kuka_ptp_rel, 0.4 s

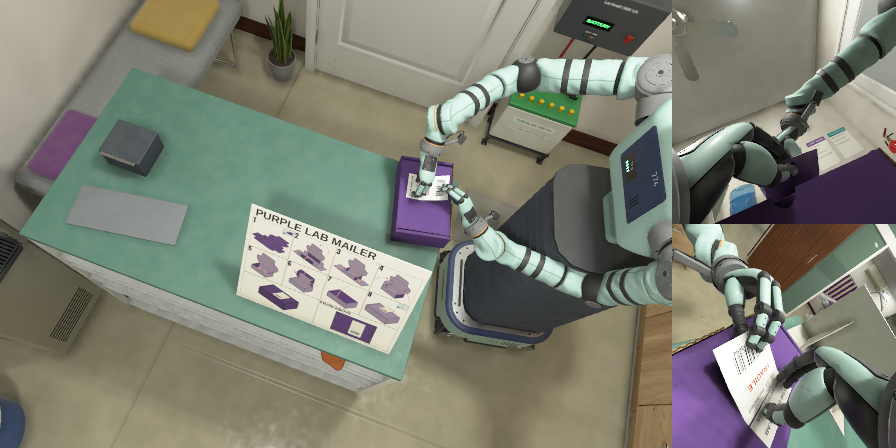R joints 60 28 -50 73 103 -72 -30, 529 -15 965, 14 3 -99, 0 100 3, 30, tips 12 18 104, 18 61 105, 4 61 105. L joints -1 -8 -17 91 -50 32 40, 458 -14 978, 75 -62 -24, -31 -1 -95, 0, tips 13 -36 104, 17 -46 104, 4 -44 105. Torso joints 334. Base. Camera 751 610 2101, -1 -39 -92, -99 -15 8

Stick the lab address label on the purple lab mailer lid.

R: PTP_REL {A1 0.11, A2 -0.07, A3 0.01, A4 -0.12, A5 0.04, A6 -0.05, A7 0.02}
R: GRIP(30.4)
L: PTP_REL {A1 0.43, A2 1.38, A3 -1.29, A4 0.58, A5 3.40, A6 -1.61, A7 -1.34}
L: SET_thumb({thumb_x -0.9, thumb_y 8.5, thumb_z 2.8})
L: SET_index({index_x 0.4, index_y -6.2, index_z 2.3})
L: SET_middle({middle_x 0.0, middle_y -4.8, middle_z 2.0})
